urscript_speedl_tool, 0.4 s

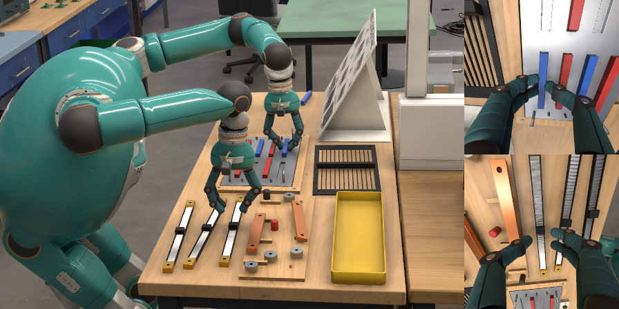R -41 718 1444, -7 100 2, -99 -7 14, 28, tips 0 -24 145, 12 22 147, -12 22 147. L 95 752 1852, 6 100 0, -99 6 16, 6, tips 0 13 145, 12 -11 147, -12 -10 147. Base. Camera 779, -2 39 92, 100 6 0

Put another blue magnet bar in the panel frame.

speedl(in_tool([0.000, 0.000, 0.000, 0.00, 0.00, 0.00]), a=5) # right
rq_move(196) # right
set_thumb([0.000, 0.000, 0.000]) # right
set_index([0.000, 0.000, 0.000]) # right
set_middle([0.000, 0.000, 0.000]) # right
speedl(in_tool([-0.002, -0.002, -0.024, 0.00, 0.00, 0.00]), a=5) # left
rq_move(227) # left
set_thumb([0.000, 0.044, 0.015]) # left
set_index([0.000, -0.039, 0.012]) # left
set_middle([0.000, -0.039, 0.012]) # left
set_base([0.000, 0.000, 0.000])
